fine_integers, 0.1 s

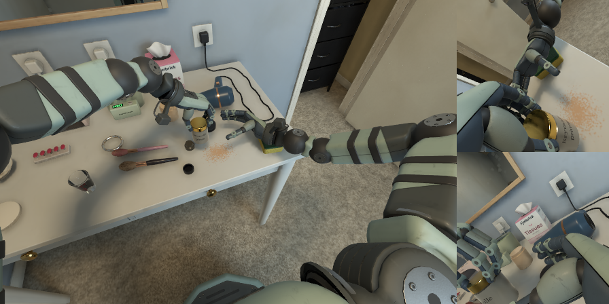R 536 -182 101, 20 98 -8, 98 -20 -1, 81, tips 12 -10 103, 18 89 104, 3 89 105, -11 90 102. L 542 -105 122, 1 0 -100, -8 100 0, 38, tips 12 -12 105, 18 -61 105, 3 -64 105, -10 -60 102. Camera 124 -29 542, 57 -22 -80, -36 -93 0
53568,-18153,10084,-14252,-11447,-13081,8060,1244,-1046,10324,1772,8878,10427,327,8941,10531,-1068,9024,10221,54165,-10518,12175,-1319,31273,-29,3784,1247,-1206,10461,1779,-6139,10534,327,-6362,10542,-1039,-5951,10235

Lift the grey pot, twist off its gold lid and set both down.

53869,-14867,9356,-13609,-11313,-13244,8060,1249,-1015,10355,1764,8904,10472,311,8906,10558,-1052,8940,10218,54256,-8765,12492,-772,31303,-19,2293,1177,-3029,10156,1708,-5281,10348,330,-5646,10402,-1029,-5664,10145
